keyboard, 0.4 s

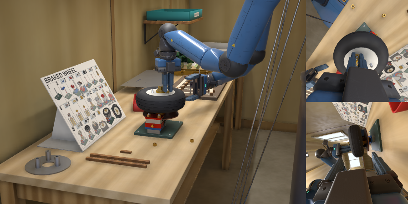R 162 428 1708, -61 0 -79, 0 100 0, 88. L 57 377 1512, 0 100 0, -96 0 -29, 12. Camera 556, 0 28 96, 100 1 0

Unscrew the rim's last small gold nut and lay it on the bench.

L> z15
